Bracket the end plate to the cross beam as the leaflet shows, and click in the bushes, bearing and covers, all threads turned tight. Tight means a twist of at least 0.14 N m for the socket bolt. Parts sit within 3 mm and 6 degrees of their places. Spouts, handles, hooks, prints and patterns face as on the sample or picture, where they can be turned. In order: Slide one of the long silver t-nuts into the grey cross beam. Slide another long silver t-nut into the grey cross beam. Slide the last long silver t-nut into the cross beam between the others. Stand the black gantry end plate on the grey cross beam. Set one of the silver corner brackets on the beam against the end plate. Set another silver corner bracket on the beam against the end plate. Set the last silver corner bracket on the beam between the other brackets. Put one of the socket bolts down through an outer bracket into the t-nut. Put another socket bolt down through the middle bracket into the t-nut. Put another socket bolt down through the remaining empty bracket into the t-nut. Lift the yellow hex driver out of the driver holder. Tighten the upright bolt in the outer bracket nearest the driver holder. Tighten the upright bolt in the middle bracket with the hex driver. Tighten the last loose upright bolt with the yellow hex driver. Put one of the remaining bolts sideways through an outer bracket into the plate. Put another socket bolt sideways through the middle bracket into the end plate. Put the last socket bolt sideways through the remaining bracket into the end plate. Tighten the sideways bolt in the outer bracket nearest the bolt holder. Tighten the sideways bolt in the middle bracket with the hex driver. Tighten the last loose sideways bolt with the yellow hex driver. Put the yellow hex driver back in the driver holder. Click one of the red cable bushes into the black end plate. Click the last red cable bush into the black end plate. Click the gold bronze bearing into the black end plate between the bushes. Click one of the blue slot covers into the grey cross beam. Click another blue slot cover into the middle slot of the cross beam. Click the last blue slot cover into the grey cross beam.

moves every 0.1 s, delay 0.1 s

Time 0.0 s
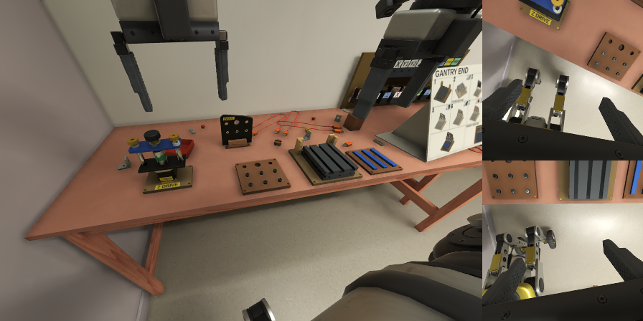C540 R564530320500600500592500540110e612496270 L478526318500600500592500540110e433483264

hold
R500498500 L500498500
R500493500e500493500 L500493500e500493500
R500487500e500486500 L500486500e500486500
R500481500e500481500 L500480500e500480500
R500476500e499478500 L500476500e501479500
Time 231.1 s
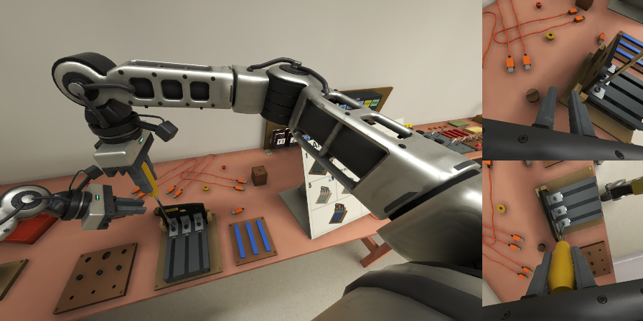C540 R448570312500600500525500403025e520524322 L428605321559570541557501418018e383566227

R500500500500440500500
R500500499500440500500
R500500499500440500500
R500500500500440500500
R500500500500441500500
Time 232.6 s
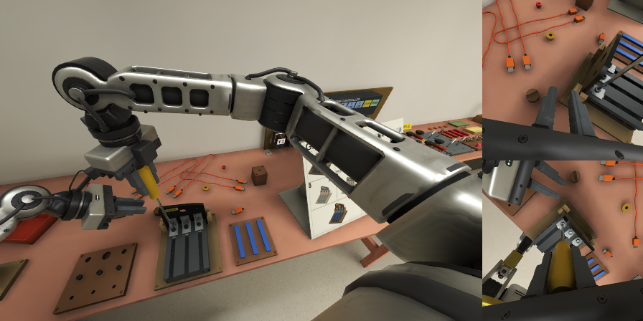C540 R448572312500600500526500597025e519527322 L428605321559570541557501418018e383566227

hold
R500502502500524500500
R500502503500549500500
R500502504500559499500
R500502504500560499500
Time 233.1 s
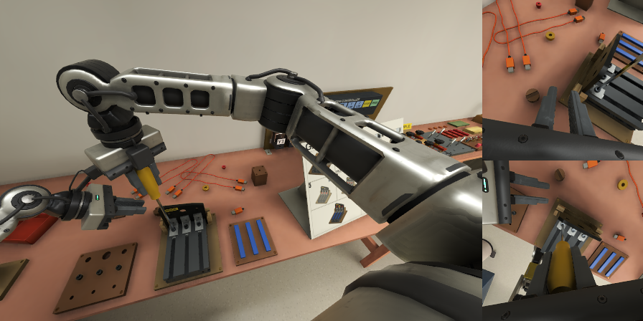C540 R448572312500600499565501576025e519528322 L428605321559570541557501418018e383566227

R500502503501561500500
R500502502501561500500
R500502502502561500500
R500502502502561500500
R500502502502560500500
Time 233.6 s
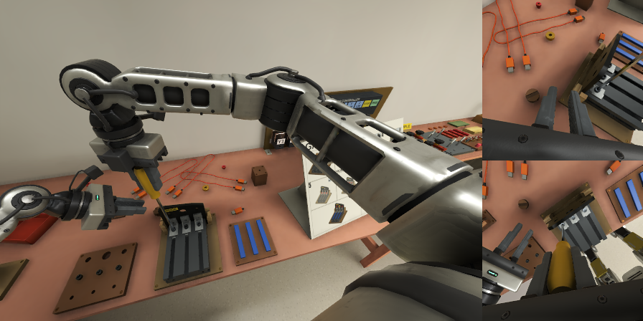C540 R448572313500600499597500476025e519527322 L428605321559570541557501418018e383566227

R500502502502560500500
R499502502502561500500
R499502502502561500500
R499502502502561500500
R500502502502561500500
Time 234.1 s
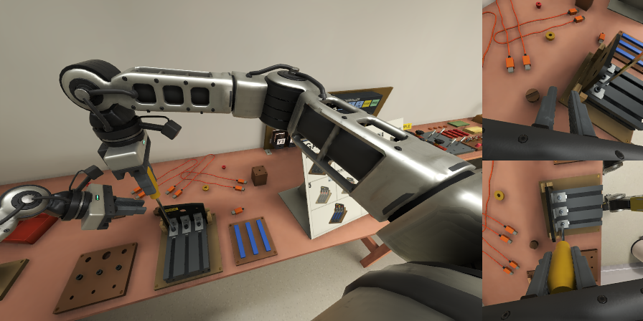C540 R448572313500600498523498403025e519526322 L428605321559570541557501418018e383566227

R500502502502561500500
R499502502502561500500
R499502502503560500500
R499502502503560500500
R499502502502561500500
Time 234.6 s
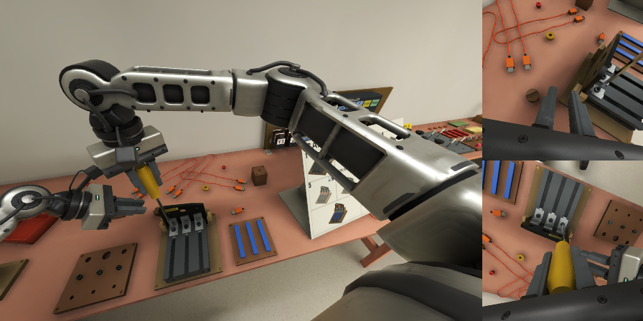C540 R448572312500600499424499435025e520525322 L428605321559570541557501418018e383566227

R499502503502561500500
R499502502502561499500
R499502502503561499500
R499502502503561499500
R499501503502557500500
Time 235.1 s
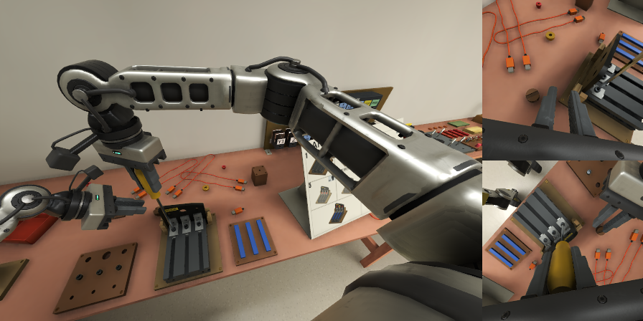C540 R448572312500600499408501539025e519523322 L428605321559570541557501418018e383566227

R500499503502536500500
R500497503502514500500
R500495502
R500493502502496500500
R500496501502476500500
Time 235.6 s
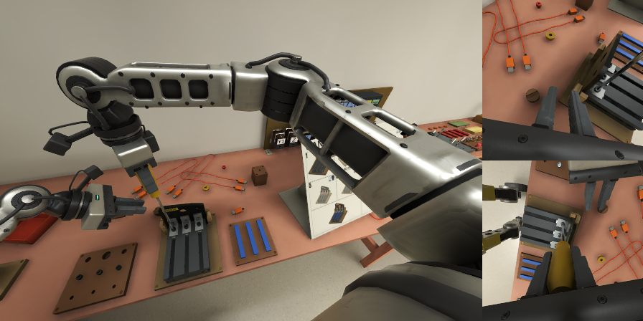C540 R448571313500600499432501574025e520522321 L428605321559570541557501418018e383566227

R500499499501454500500
R500500499500443500500
R500500499500440500500
R501500500500440500500
R501500500500440500500
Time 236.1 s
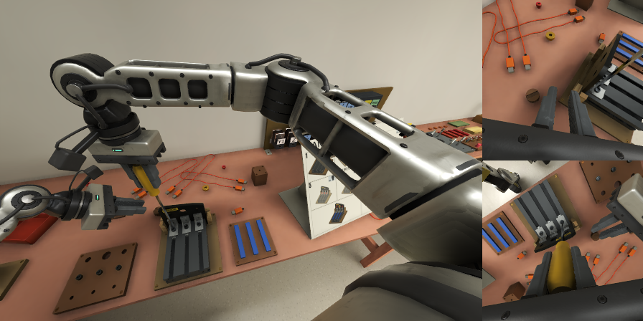C540 R448570312500600501400500494025e519522321 L428605321559570541557501418018e383566227

R501500500500441500500
R500500499500441500500
R500500499499440500500
R500500500499440500500
R500500500500440500500
